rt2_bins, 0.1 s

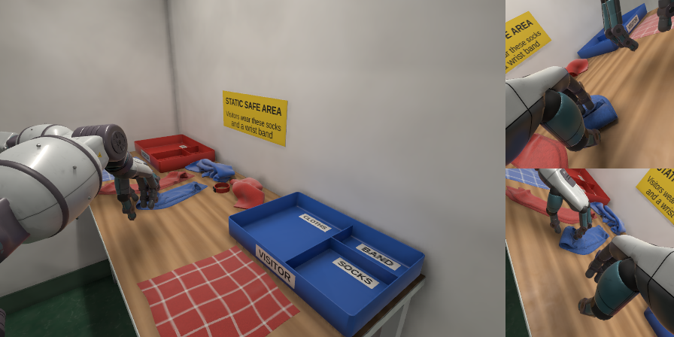R 513 -136 90, 0 0 -100, 75 66 0, 44, tips 21 26 153, 30 90 155, 6 90 154. L 566 60 36, 22 -17 -96, -77 58 -27, 42, tips 21 -27 153, 30 -89 154, 6 -89 154. Base. Camera 382 -884 477, 54 76 -36, 82 -57 1

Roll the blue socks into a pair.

0 128 128 128 128 128 128 160 128 128 128 128 128 128 128 128 128 128 128 128 128 128 128 164 128 128 128 128 128 128 128 128 128 128 128 128
